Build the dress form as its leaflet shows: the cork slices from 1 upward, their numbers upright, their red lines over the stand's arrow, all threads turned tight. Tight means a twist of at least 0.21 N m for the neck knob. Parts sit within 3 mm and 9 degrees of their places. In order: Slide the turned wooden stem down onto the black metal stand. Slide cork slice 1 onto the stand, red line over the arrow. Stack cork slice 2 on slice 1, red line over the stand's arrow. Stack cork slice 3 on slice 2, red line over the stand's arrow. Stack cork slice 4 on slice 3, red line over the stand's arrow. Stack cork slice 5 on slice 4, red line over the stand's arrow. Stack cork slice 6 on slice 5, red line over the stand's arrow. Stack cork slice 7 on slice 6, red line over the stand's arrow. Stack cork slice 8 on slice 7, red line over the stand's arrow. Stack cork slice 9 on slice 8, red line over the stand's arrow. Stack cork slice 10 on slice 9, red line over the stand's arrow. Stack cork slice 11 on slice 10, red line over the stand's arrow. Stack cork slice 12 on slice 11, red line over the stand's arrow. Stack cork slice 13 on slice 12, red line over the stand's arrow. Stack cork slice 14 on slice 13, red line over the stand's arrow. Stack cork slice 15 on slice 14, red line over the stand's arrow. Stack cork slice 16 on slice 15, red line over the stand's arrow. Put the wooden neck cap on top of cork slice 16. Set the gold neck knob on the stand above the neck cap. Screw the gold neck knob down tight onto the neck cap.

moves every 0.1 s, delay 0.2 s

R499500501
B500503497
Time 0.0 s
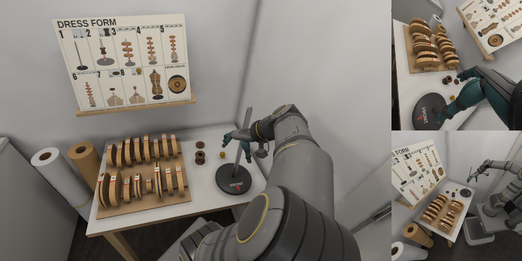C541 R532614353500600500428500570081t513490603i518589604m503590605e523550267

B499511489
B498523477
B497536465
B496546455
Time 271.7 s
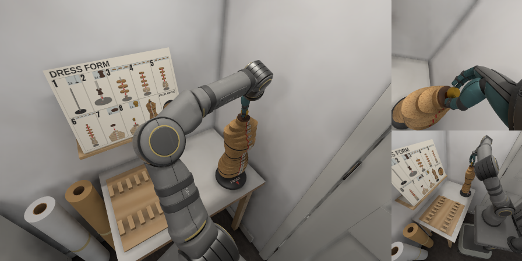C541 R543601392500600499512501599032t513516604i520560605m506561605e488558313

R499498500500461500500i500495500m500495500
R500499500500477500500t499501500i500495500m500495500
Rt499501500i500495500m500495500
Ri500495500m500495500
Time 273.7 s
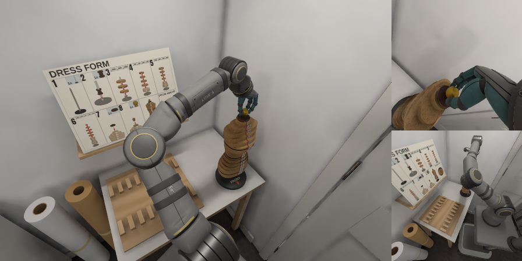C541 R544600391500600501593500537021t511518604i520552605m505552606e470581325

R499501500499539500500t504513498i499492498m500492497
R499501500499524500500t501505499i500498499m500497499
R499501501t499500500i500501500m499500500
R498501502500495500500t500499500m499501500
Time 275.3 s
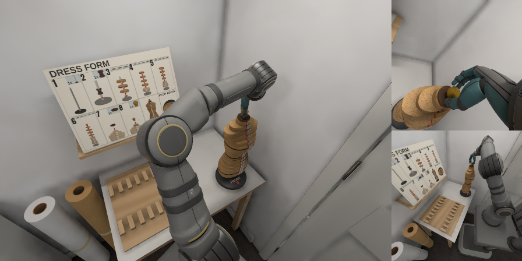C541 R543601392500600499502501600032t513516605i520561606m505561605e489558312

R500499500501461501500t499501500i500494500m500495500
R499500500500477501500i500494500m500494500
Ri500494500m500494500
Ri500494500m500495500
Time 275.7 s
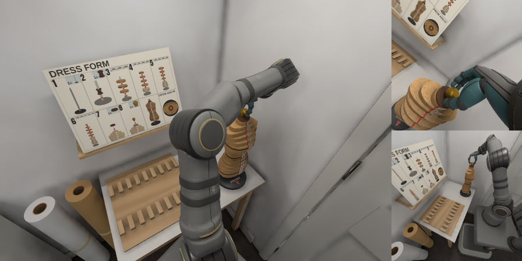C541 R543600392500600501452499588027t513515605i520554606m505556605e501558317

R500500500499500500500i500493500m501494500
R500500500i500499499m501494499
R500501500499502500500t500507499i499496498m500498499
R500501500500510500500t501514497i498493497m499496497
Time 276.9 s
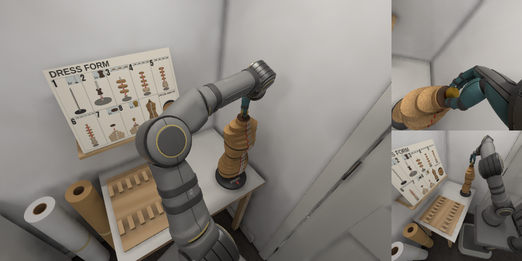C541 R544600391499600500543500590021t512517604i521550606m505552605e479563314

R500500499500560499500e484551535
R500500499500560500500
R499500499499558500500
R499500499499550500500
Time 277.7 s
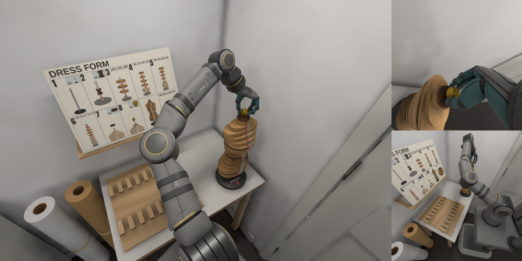C541 R545600391501600501599499485021t512518604i522551606m505553606e477588333

R499501501499479501500t500498500i500501500m500501500
R499500501500462501500t500497500i500502500m500501500
R499500502500449500500t500496500i500505499m500505499e477477473
R499501501500442500500t501499500i499509499m500507499
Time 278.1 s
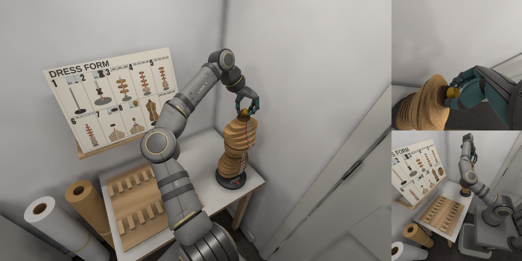C541 R544600391500600500600500504026t511516604i522553606m505555606e474585330

R499501501500439500500t501502500i499507500e498459467
R499501501500439500500t501504500i499504500m501502500
R499500501500440500500
R499500501500440499500i499500500
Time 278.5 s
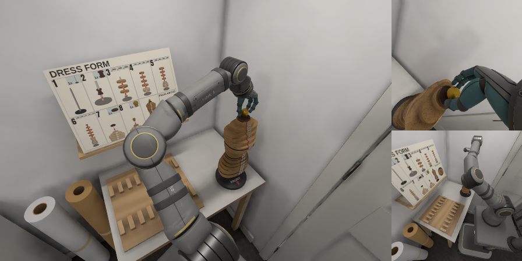C541 R544600392499600500570500571033t512516604i521561605m505562605e472571319

R499500501500440500500m500499500e553463482
R499499501501439500500t500502500
R499498500501441500500t500501500i500497500m500497500e552491507
R499497500501449500500i500495500m500495500
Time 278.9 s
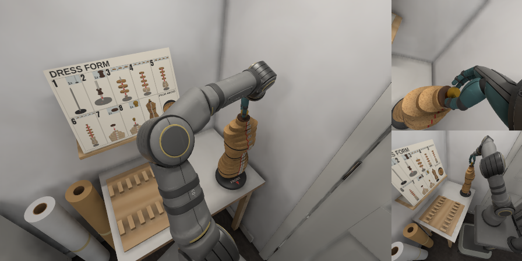C541 R543601392500600499503501600032t513516605i520561605m506561605e490557312

R500499500500461500500i500495500m500495500
R500500500500477501500t499501500i500495500m500495500
Ri500495500m500495500
Ri500495500m500495500
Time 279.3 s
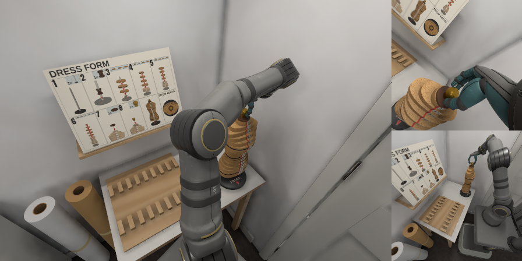C541 R543600392500600501452500588027t513515605i520555605m506555605e502558316

Ri500495500m500495500
Rt500503500i500499500m500499500
R500500500499502500500t500510498i499497498m500497498
R500500500499510500500t501516497i499495498m499494497
R500500501500522500500t501519495i499492497m499492496
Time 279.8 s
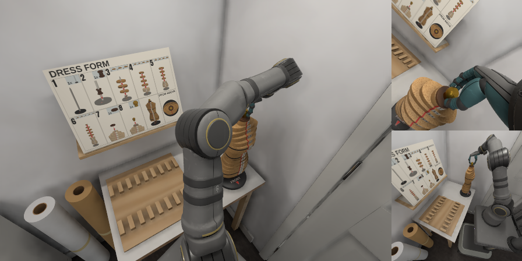C541 R543600392499600500450499587024t513515605i520552606m506552606e502558316

R500500501500538499500e471492482
R500500501500550499500i498491498m500491497e458498484
R500500501500557500500
R500500501500559500500i498492497e445523506
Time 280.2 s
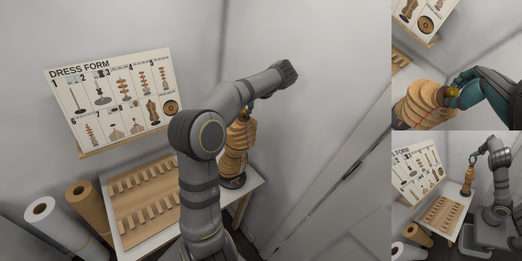C541 R543600392500600500480500598021t513518604i520551605m505551605e494556312

R501500500500560500500
R500500500500560499500
R500500500500560499500e466552532
R500500500499560499500
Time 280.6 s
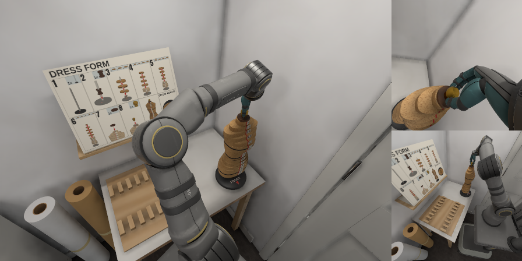C541 R544600391499600500551500586021t511518604i520551605m506552606e475566315

R499500500499560500500t504517496m499490495
R499500499499559500500e513538536
R499500499500550500500
R499500499499539499500t505513497i499494498m499492496
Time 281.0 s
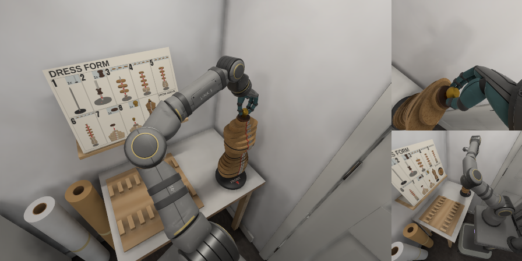C541 R544600391500600501596500528021t510518604i520551605m506552606e472583327

R499500500499525500500t502504499i500498499m500497499
R499500500499513500500t501499500i500501500m500499500
R499500500500499501500t501498500i500501500m501500500
R498501500500487500500t501498500i500502500m500501499
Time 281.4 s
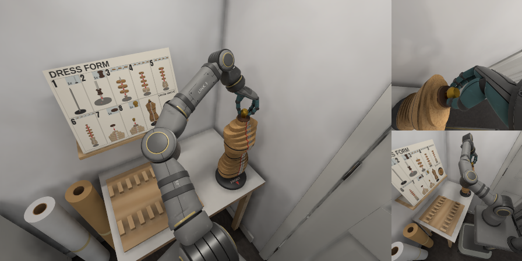C541 R545600391501600500599499483022t509518604i520552605m505554606e478587334

R498500500500474500500t501498500i500502500m500502499
R499500501500467500500t500496500i499504500m499503500e481489482
R500500501500467500500t500498500i499504500m500503500
R500500501500474500500t500501500i500502500
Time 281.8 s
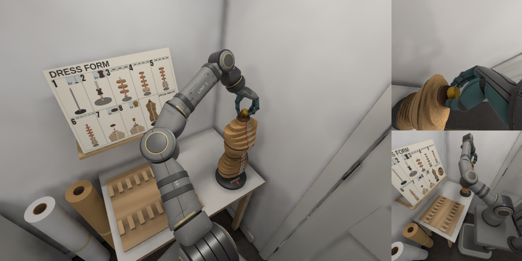C541 R544601391500600500600500503027t510516604i520555605m506557606e473584329

R500500500500485500500t501503500i500503500m500504499
Rt502503500i500503500m500503499
Rm500501500
hold
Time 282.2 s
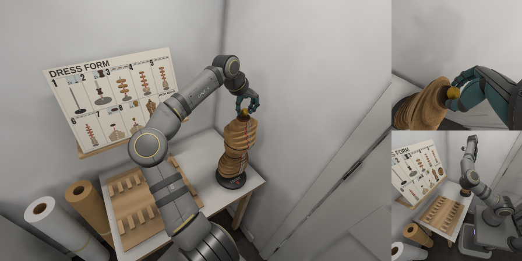C541 R544600391500600500595500531031t510516604i520558605m506560605e471581325

hold
R499499499t501501501
Rt501502501i500498500m500497500
R499499498499499500500t501505500i500495500m500494500
R500499499t501506500
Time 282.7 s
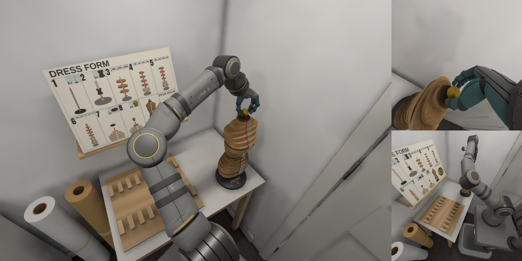C541 R544600391500600500595500532030t512517605i520560605m506560606e471581325

Rt500503500i500495500m500494500
Rt500500499i500497500m500499500
Rt501512497i500496499m499494498
Rt502523493i499491497m499490495
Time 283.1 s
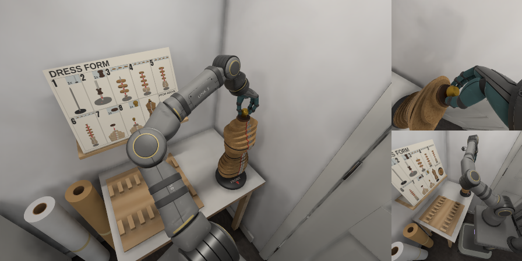C541 R544600391500600499595500532022t513520604i520555605m505555606e471580325

Rt503531488i498487495m499486493
R500499500500502500500t503529489
R500499500500508499500t503530489i498486496m500486494
R500499501500516499500
R500499501500526500500i498486495
R501500500500533500500e518517522
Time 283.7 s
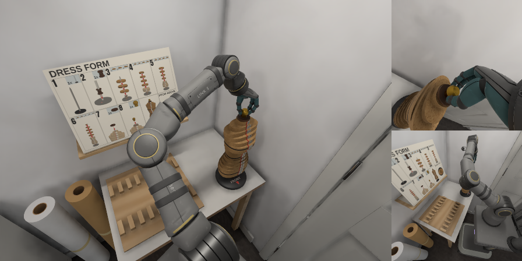C541 R544600391500600500597500524020t511522604i520554605m506555605e471582326

R501500500500532500500
R501500499500526500500t509529488m498484492
R500499499500516500500
Rt513529489i497489496
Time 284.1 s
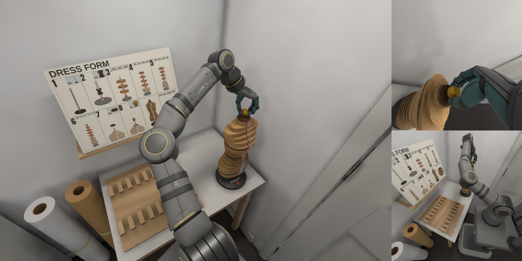C541 R544600391500600500599500487019t506522604i521553605m506555606e477587333

R500499499
Rt514529488m501484493
hold
Rt510523492i498491497m500488495
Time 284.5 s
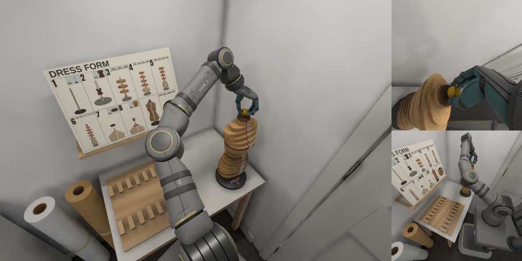C541 R544600391500600500598500481020t508522604i520553605m506555605e479587334

Rt503508498i499497499m499495498
Rt499500500i499500500m499500500
Rt499499500i500501500m499501500
Rt500499500i500501500m499502500
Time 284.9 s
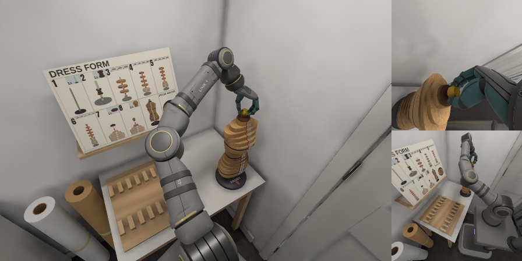C541 R544600391500600500598500481022t507520604i520554605m505556606e479587334

Rt500499500i500502500m499502500
Rt501495500i500505500m499505500
R500500500t504496500i500506500m500504500
Rt505499500i500504500
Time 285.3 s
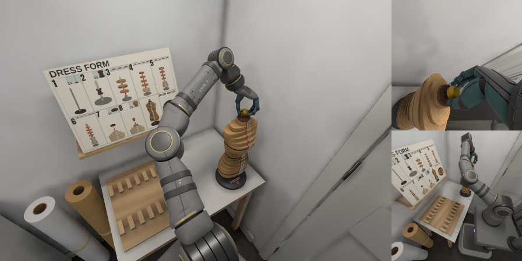C541 R544600391500600500598500481028t507518604i520557605m504559606e479587334

Rm501500499
R500500500500499500500
R500500500500493500500t501501500m501500500
R499499500500485500500
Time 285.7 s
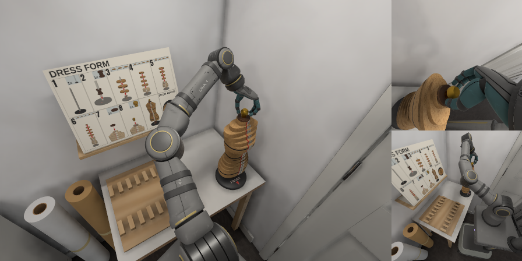C541 R544600391500600500598500481032t512517604i520561605m505561605e479587334

R499499500500474500500
R499499500500466500500e480488482
R500500500500467500500
R500500500500474500500t501502500i500498500m500497500
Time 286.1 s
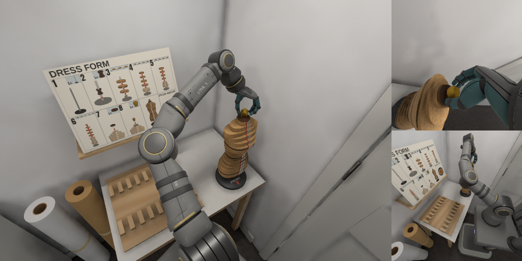C541 R544600391500600500600500509032t512517604i520561605m506561605e473584329

R500500500500485500500t501505500i500495500m500495500
Rm500495500
Rt500499500i500495500m500495500
Ri500495500m500494500
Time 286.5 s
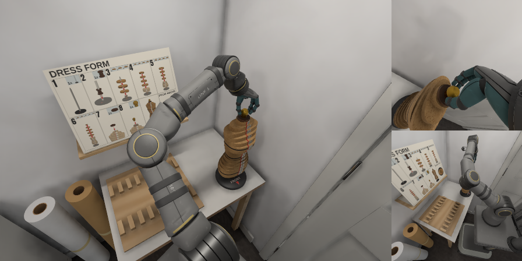C541 R544600391500600500595500532025t513519604i520557605m505557605e471581325

Ri500495500m500500499
Rt501508499i500498499m500497498
Rt502520495i499494497m499493496
Rt502522494i498491497m499489496
hold
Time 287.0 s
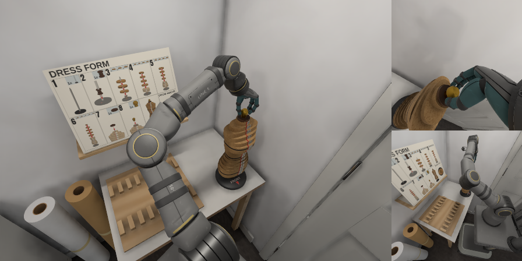C541 R544600391500600500595500532023t513519604i520554605m506555605e471581325

R500499500500501500500i498490497
R500499500500508500500t501519494
R500499500500516500500i499490497
R500499500500526500500
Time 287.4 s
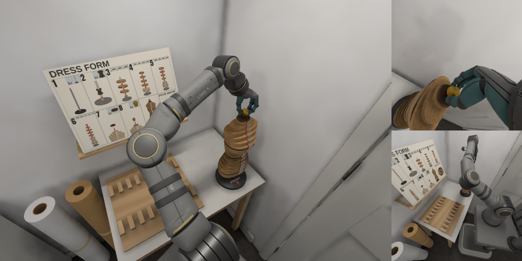C541 R544600391500600500595500530021t513521604i520554605m505555605e471581326

R501499499500533500500t503522493i499489496m500488495
R501499499500533500500t505525491i498488496m500486494
R500499499500527500500t508527490i497488496m499484493e519511516
R500499499500516500500
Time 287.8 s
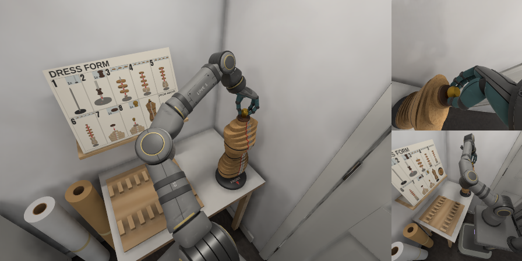C541 R544600391500600500600500494020t507521604i521552605m506555605e476585331

Rt512527490
Rt513527490
hold
Rt514527490
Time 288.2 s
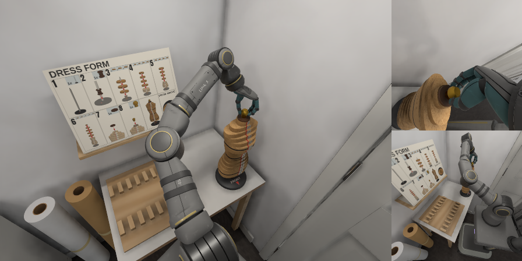C541 R544601391500600500598500481019t505522603i520552605m505555605e479588334

Rt511521494i498491497m500488495
Rt504507499i499497499m500496499
Rt499500500i500501500m500501500
Rt500499500i500501500m500501500
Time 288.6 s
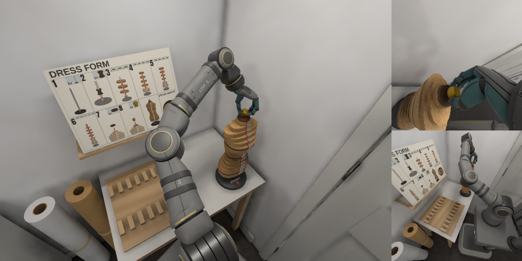C541 R544600391500600500598500481021t506521604i520553605m505555606e479588334

Rt500499500i500502500m500502500
Rt500498500i500502500m500502500
Rt502496500i500505500m500505500
Rt505497500i499505500
Rt505499500
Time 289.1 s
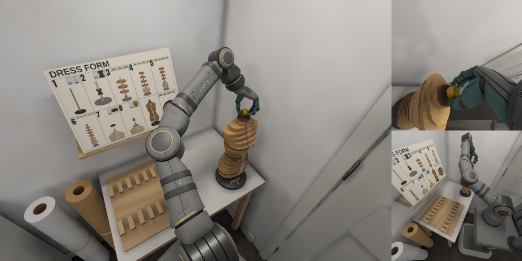C541 R544600391500600500598500480027t506518604i521557605m505559606e479587334

Rt505500500
R500500500500499500500i500501500
R500500500500493500500t502501500
R499500500500485500500
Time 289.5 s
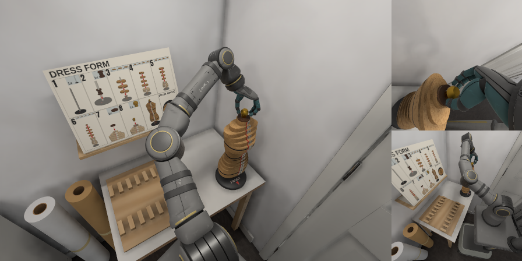C541 R544600391500600500598500481032t511517604i520561605m505561606e479587334

R499500500500475500500
R499499500500469500500m501500500
R500499500500470500500
R500499500500476499500t501502500i500498500m500497499
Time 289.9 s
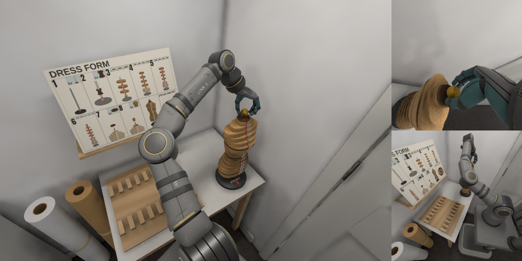C541 R544600391500600499600500507031t512517604i520561605m505561606e474585330

R500500500500486499500t501504501i500495500m500494500
hold
Rt500499500i500495500m500495500
Ri500495500m500494500
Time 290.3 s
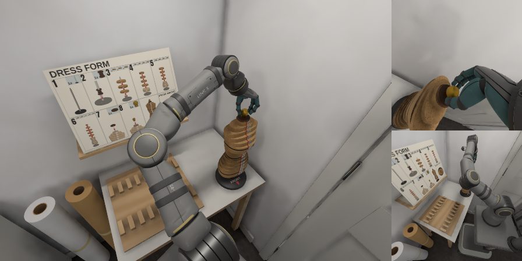C541 R544600391501600499596500529025t513519605i520557605m505557606e471581326

Rt500502500i500499500m500499500
Rt501514497i499496499m500496498
Rt502525493i499492497m499491495
Rt503531488i498487495m499486493
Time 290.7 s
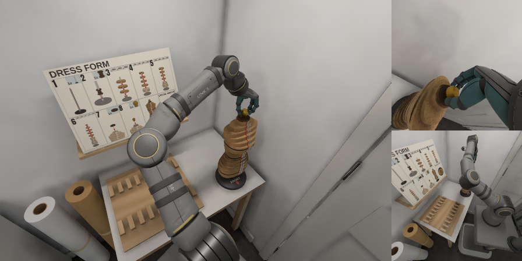C541 R544600391501600499596500529023t513519605i520555605m505555606e471581326

R500500500500502500500i498487495
R500499500500505500500i498486496m500486494
R501499500500509500500i498486495e503508507
R501499500500511500500
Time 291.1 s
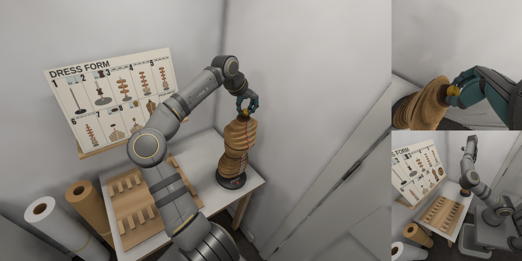C541 R544600391501600499596500527020t513522604i520554605m505554605e471581326

R501500500500512500500
R500500500500513500500
R500500500500513500500
R500499500500513500500
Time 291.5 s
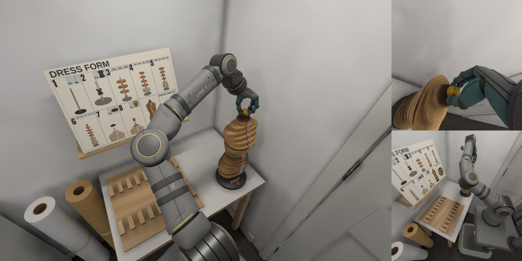C541 R544600391501600499599499510020t510522604i521553605m506555605e473584329

R501499499500513500500
R501499499500514500500t509529489m498484493
R501499499500514500500
R500499499500513501500
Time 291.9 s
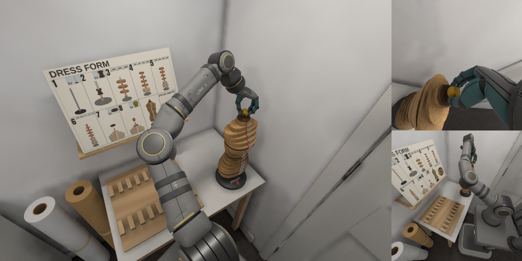C541 R544600391501600499600499497020t508522604i521553605m506555605e475586331

R500500499500511501500t512529489
R500499499500509500500
hold
Rt514529488
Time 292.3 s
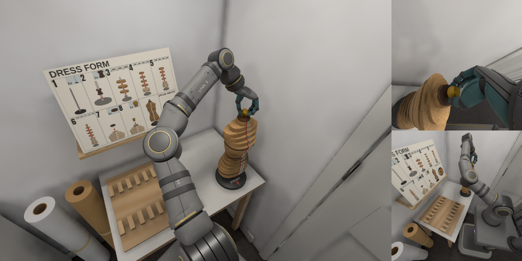C541 R544600391500600499598500483019t507522604i521553605m504555605e478587333

hold
hold
Rt515529488
hold
Rt516529488i496487495
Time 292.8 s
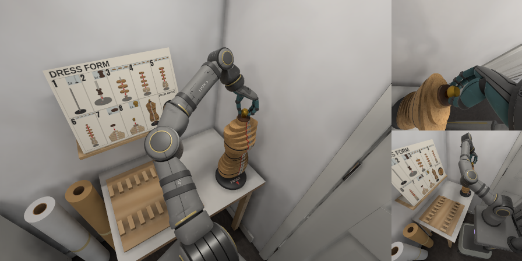C541 R544600391500600499598499481019t507522604i521553605m504555605e479587333

hold
hold
hold
Rt512523492i498489496m500489495
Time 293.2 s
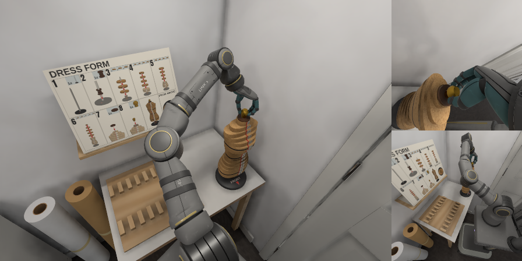C541 R544600391500600499598500481019t509522604i520554605m504554605e479587333

Rt505508499i499496499m500496499
Rt500499500i500501500m500501500
R500500500t500499500i500501500m500501500
Rt500499500i500502500m500502500
Rt501499500i500502500m500502500
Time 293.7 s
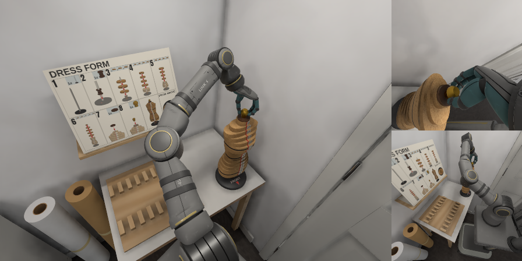C541 R544600390500600500598500481024t508519604i520556605m504556606e479587333

Rt502495500i500506500m500505500
Rt504493500i500508500m500507500
Rt503496500i500505500m501505500
Rt502499500
R500499500t501500500i500502500m501502499
